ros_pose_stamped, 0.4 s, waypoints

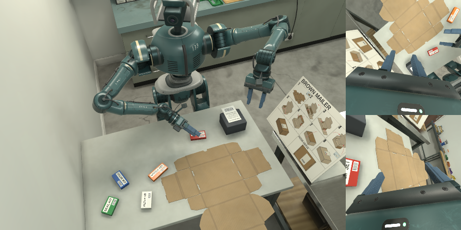R 424 -37 160, 61 65 -46, 60 0 80, 110. L 511 207 397, 26 -18 -95, -74 -67 -8, 43. Base. Camera 1217 -277 1284, -64 11 -76, 25 96 -8
right_pose: {position: {x: 0.4240, y: -0.0369, z: 0.1603}, orientation: {x: 0.486, y: 0.702, z: 0.515, w: 0.079}}
right_gripper: {position: 0.1100}
left_pose: {position: {x: 0.5112, y: 0.2067, z: 0.3969}, orientation: {x: 0.899, y: -0.407, z: 0.157, w: 0.029}}
left_gripper: {position: 0.0433}
base: {forward: 0.0000, left: 0.0000, turn_left: 0.000}

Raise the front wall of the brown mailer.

right_pose: {position: {x: 0.4171, y: -0.0412, z: 0.1483}, orientation: {x: 0.492, y: 0.715, z: 0.487, w: 0.094}}
left_pose: {position: {x: 0.5252, y: 0.1449, z: 0.2779}, orientation: {x: 0.840, y: -0.536, z: 0.084, w: 0.007}}
left_gripper: {position: 0.0428}
base: {forward: 0.0001, left: -0.0002, turn_left: 0.000}
